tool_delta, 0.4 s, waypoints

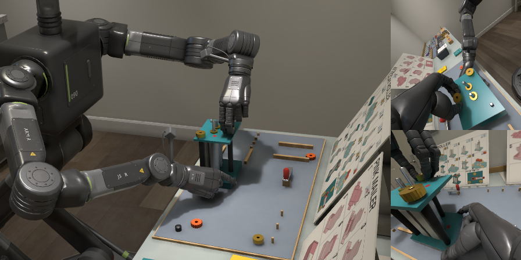R 7 795 1272, 24 64 73, 95 -1 -31, 67, tips 16 -8 124, 16 101 125, 6 45 63, -10 43 56, -22 42 51. L 56 653 1313, 0 100 1, 30 -1 95, 18, tips 16 -32 124, 23 -66 125, 6 -65 125, -10 -40 58, -21 -40 53. Base. Camera 821, -3 45 89, 100 6 0

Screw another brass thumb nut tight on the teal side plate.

R499500500500500500486t499525503i500474503m500499501r500499500l501499500 L501499499501499532502t500501499i500499500m500499500r500501501l500501500 B500500500
